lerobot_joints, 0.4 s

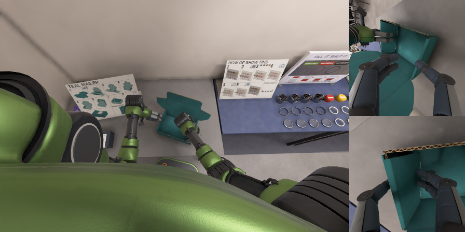R joints -42 4 71 -26 -105 -42, 362 -31 43, 0 0 -100, 11 99 0, 41, tips 0 -30 146, 12 28 147, -12 28 146. L joints 14 -12 104 2 -92 -100, 381 196 150, 5 -67 -74, -5 74 -67, 34, tips 0 26 145, 12 -25 147, -12 -25 147. Torso joints 821. Base. Camera 88 15 1002, 37 9 -92, 24 -97 0
{"right_j1.pos": -42.0, "right_j2.pos": 4.4, "right_j3.pos": 70.6, "right_j4.pos": -26.4, "right_j5.pos": -105.3, "right_j6.pos": -42.0, "right_grip.pos": 33, "right_thumb_x.pos": 0.0, "right_thumb_y.pos": -30.1, "right_thumb_z.pos": 145.8, "right_index_x.pos": 11.5, "right_index_y.pos": 28.1, "right_index_z.pos": 146.8, "right_middle_x.pos": -11.5, "right_middle_y.pos": 27.9, "right_middle_z.pos": 145.9, "left_j1.pos": 13.8, "left_j2.pos": -12.2, "left_j3.pos": 104.3, "left_j4.pos": 2.1, "left_j5.pos": -92.4, "left_j6.pos": -99.9, "left_grip.pos": 27, "left_thumb_x.pos": 0.0, "left_thumb_y.pos": 26.1, "left_thumb_z.pos": 145.2, "left_index_x.pos": 11.5, "left_index_y.pos": -24.6, "left_index_z.pos": 146.6, "left_middle_x.pos": -11.5, "left_middle_y.pos": -25.1, "left_middle_z.pos": 146.8, "t1.pos": 820.6, "forward.pos": 0.0, "left.pos": 0.0, "turn_left.pos": 0.0}

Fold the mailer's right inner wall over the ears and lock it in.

{"right_j1.pos": -41.6, "right_j2.pos": 3.9, "right_j3.pos": 70.7, "right_j4.pos": -26.6, "right_j5.pos": -104.7, "right_j6.pos": -42.1, "right_grip.pos": 8, "right_thumb_x.pos": 0.0, "right_thumb_y.pos": -11.0, "right_thumb_z.pos": 140.1, "right_index_x.pos": 11.5, "right_index_y.pos": 14.1, "right_index_z.pos": 143.7, "right_middle_x.pos": -11.5, "right_middle_y.pos": 14.0, "right_middle_z.pos": 143.4, "left_j1.pos": 13.8, "left_j2.pos": -12.2, "left_j3.pos": 104.3, "left_j4.pos": 2.1, "left_j5.pos": -92.3, "left_j6.pos": -99.9, "left_grip.pos": 27, "left_thumb_x.pos": 0.0, "left_thumb_y.pos": 26.4, "left_thumb_z.pos": 145.5, "left_index_x.pos": 11.5, "left_index_y.pos": -24.5, "left_index_z.pos": 146.7, "left_middle_x.pos": -11.5, "left_middle_y.pos": -24.7, "left_middle_z.pos": 146.7, "t1.pos": 820.6, "forward.pos": 0.2, "left.pos": 0.0, "turn_left.pos": 0.0}
